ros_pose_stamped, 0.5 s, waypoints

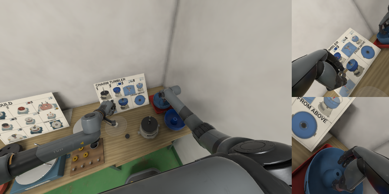R 662 -316 76, 0 0 -100, 99 15 0, 49, tips 17 14 124, 26 79 125, 6 80 125, -13 40 66. L 536 105 222, 32 -8 -94, -90 28 -33, 15, tips 17 -30 124, 25 -62 125, 6 -60 125, -14 -43 57. Base. Head -14 49. Camera 127 -19 770, 64 -16 -75, -25 -97 0
right_pose: {position: {x: 0.6617, y: -0.3158, z: 0.0759}, orientation: {x: 0.652, y: 0.758, z: 0.000, w: 0.003}}
right_gripper: {position: 0.0488}
right_thumb: {thumb_x: 0.0167, thumb_y: 0.0141, thumb_z: 0.1235}
right_index: {index_x: 0.0265, index_y: 0.0793, index_z: 0.1247}
right_middle: {middle_x: 0.0056, middle_y: 0.0795, middle_z: 0.1246}
right_ring: {ring_x: -0.0131, ring_y: 0.0403, ring_z: 0.0663}
left_pose: {position: {x: 0.5357, y: 0.1054, z: 0.2223}, orientation: {x: -0.586, y: 0.792, z: -0.131, w: 0.108}}
left_gripper: {position: 0.0148}
left_thumb: {thumb_x: 0.0173, thumb_y: -0.0299, thumb_z: 0.1237}
left_index: {index_x: 0.0249, index_y: -0.0620, index_z: 0.1250}
left_middle: {middle_x: 0.0056, middle_y: -0.0604, middle_z: 0.1250}
left_ring: {ring_x: -0.0136, ring_y: -0.0429, ring_z: 0.0567}
base: {forward: 0.0000, left: 0.0000, turn_left: 0.000}
head: {pan: -0.251, tilt: 0.848}

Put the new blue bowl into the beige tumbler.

right_pose: {position: {x: 0.5859, y: -0.3236, z: 0.1381}, orientation: {x: 0.646, y: 0.756, z: 0.050, w: 0.097}}
right_gripper: {position: 0.0484}
right_thumb: {thumb_x: 0.0166, thumb_y: 0.0145, thumb_z: 0.1235}
right_index: {index_x: 0.0264, index_y: 0.0796, index_z: 0.1247}
right_middle: {middle_x: 0.0056, middle_y: 0.0800, middle_z: 0.1245}
right_ring: {ring_x: -0.0133, ring_y: 0.0403, ring_z: 0.0661}
left_pose: {position: {x: 0.5350, y: 0.1054, z: 0.2227}, orientation: {x: -0.586, y: 0.792, z: -0.131, w: 0.109}}
left_gripper: {position: 0.0000}
left_thumb: {thumb_x: 0.0182, thumb_y: -0.0379, thumb_z: 0.1216}
left_index: {index_x: 0.0249, index_y: -0.0575, index_z: 0.1238}
left_middle: {middle_x: 0.0056, middle_y: -0.0559, middle_z: 0.1230}
left_ring: {ring_x: -0.0134, ring_y: -0.0425, ring_z: 0.0566}
base: {forward: 0.0001, left: 0.0000, turn_left: 0.000}
